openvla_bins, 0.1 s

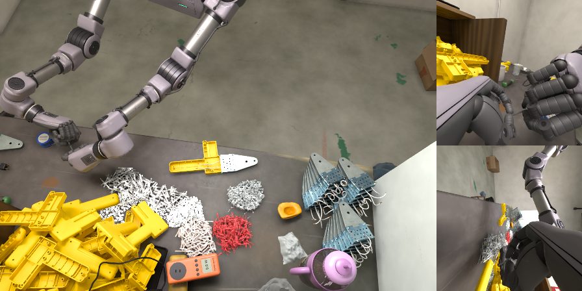R -516 1 1085, 26 92 29, 96 -27 0, 0, tips 15 36 108, 21 54 109, 5 44 67, -12 41 59, -27 39 54. L -513 24 1099, -61 -12 78, 66 -62 43, 0, tips 16 -39 108, 21 -51 109, 5 -45 64, -12 -43 57, -28 -40 52. Base. Camera 1132, 3 -42 -91

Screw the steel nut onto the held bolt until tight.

128 128 129 127 127 127 0 128 128 128 128 128 128 128 128 128 128 128 128 128 128 128 128 128 128 128 128 128 0 128 128 128 128 128 128 128 128 128 128 128 128 128 128 128 128 128 128
